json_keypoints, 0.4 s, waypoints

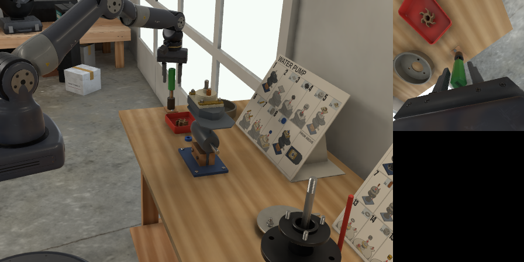R 666 232 129, -1 -1 -100, -83 56 0, 44. Base. Camera -101 -1210 700, 47 77 -43, 86 -51 4
{"arm": {"points": [667.2, 233.3, 249.1, 693.0, 214.1, 129.1, 639.5, 250.2, 129.1]}, "base": [0.0, 0.0, 0.000]}

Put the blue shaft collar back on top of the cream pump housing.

{"arm": {"points": [664.1, 228.2, 308.7, 689.6, 209.5, 188.5, 635.8, 245.1, 188.9]}, "base": [0.1, -0.2, 0.000]}
